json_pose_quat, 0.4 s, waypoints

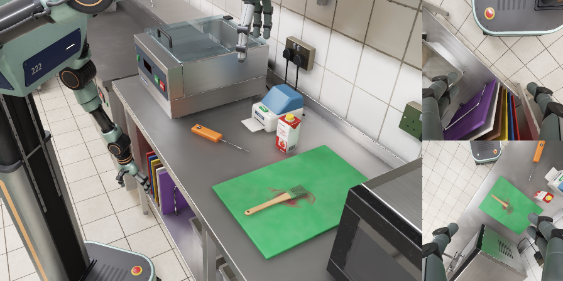R 625 6 1400, 0 0 -100, 10 99 0, 109, tips 0 -64 146, 12 62 147, -12 62 147. L 96 297 582, 12 6 -99, -99 6 -11, 109, tips 0 64 146, 12 -62 147, -12 -62 147. Camera 769 -733 1706, -24 76 -60, 95 30 -1
{"right": {"position": [0.625, 0.006, 1.400], "rotation": [0.002, 0.052, 0.999, 0.000], "gripper": 0.109, "thumb": [0.000, -0.064, 0.146], "index": [0.012, 0.062, 0.147], "middle": [-0.012, 0.062, 0.147]}, "left": {"position": [0.096, 0.297, 0.582], "rotation": [0.064, -0.684, 0.727, -0.017], "gripper": 0.109, "thumb": [0.000, 0.064, 0.146], "index": [0.012, -0.062, 0.147], "middle": [-0.012, -0.062, 0.147]}}

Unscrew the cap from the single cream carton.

{"right": {"position": [0.628, 0.005, 1.394], "rotation": [0.006, 0.180, 0.984, 0.002], "gripper": 0.084, "thumb": [0.000, -0.054, 0.146], "index": [0.012, 0.045, 0.147], "middle": [-0.012, 0.045, 0.147]}, "left": {"position": [0.094, 0.282, 0.642], "rotation": [0.064, -0.647, 0.759, -0.041], "gripper": 0.092, "thumb": [0.000, 0.056, 0.146], "index": [0.012, -0.054, 0.147], "middle": [-0.012, -0.054, 0.147]}}
